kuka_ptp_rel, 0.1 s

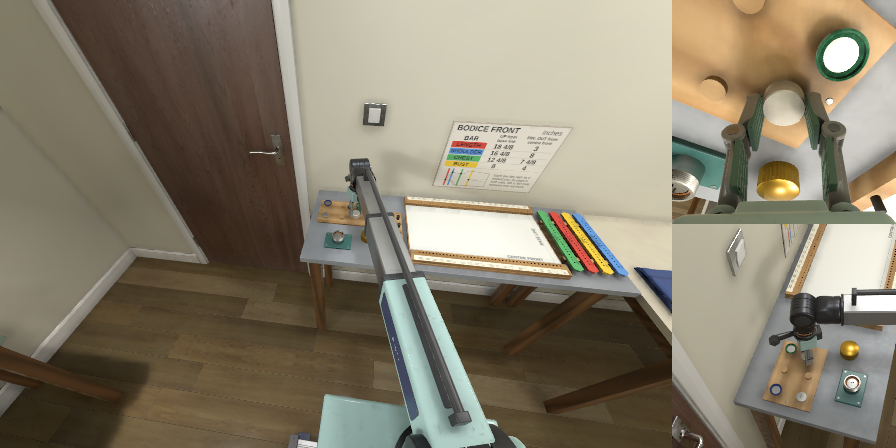R joints -14 88 190 190 0 -88 -19, 866 200 34, 0 0 -100, 53 -84 0, 36. Torso joints 601. Camera 35 181 792, 70 9 -71, 13 -99 0

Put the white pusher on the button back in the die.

PTP_REL {A1 -0.22, A2 0.88, A3 -2.4, A4 -2.3, A5 0.00, A6 -0.92, A7 -0.78}
GRIP(33.0)
